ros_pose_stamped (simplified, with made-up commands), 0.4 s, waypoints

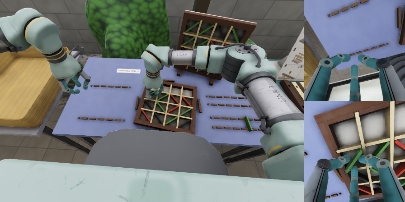R 498 33 43, 2 2 -100, -80 -60 -3, 24, tips 0 -20 147, 17 10 146, -17 10 147. L 414 328 176, 0 0 -100, 21 -98 0, 21, tips 0 18 147, 17 -9 147, -16 -9 147. Base. Camera 96 7 599, 54 4 -84, 7 -100 0
right_pose: {position: {x: 0.4984, y: 0.0328, z: 0.0429}, orientation: {x: -0.893, y: 0.449, z: -0.005, w: 0.014}}
right_gripper: {position: 0.0238}
right_thumb: {thumb_x: 0.0000, thumb_y: -0.0202, thumb_z: 0.1466}
right_index: {index_x: 0.0169, index_y: 0.0102, index_z: 0.1464}
right_middle: {middle_x: -0.0171, middle_y: 0.0099, middle_z: 0.1469}
left_pose: {position: {x: 0.4140, y: 0.3278, z: 0.1756}, orientation: {x: 0.994, y: 0.105, z: -0.002, w: 0.002}}
left_gripper: {position: 0.0209}
left_thumb: {thumb_x: 0.0000, thumb_y: 0.0181, thumb_z: 0.1470}
left_index: {index_x: 0.0167, index_y: -0.0092, index_z: 0.1472}
left_middle: {middle_x: -0.0158, middle_y: -0.0091, middle_z: 0.1465}
base: {forward: 0.0000, left: 0.0000, turn_left: 0.000}

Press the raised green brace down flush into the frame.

right_pose: {position: {x: 0.5026, y: 0.0358, z: 0.0597}, orientation: {x: -0.891, y: 0.453, z: -0.005, w: 0.014}}
right_gripper: {position: 0.0236}
right_thumb: {thumb_x: 0.0000, thumb_y: -0.0203, thumb_z: 0.1466}
right_index: {index_x: 0.0167, index_y: 0.0102, index_z: 0.1464}
right_middle: {middle_x: -0.0168, middle_y: 0.0097, middle_z: 0.1470}
left_pose: {position: {x: 0.4140, y: 0.3279, z: 0.1755}, orientation: {x: 0.994, y: 0.105, z: -0.002, w: 0.001}}
left_gripper: {position: 0.0205}
left_index: {index_x: 0.0163, index_y: -0.0091, index_z: 0.1470}
left_middle: {middle_x: -0.0161, middle_y: -0.0091, middle_z: 0.1466}
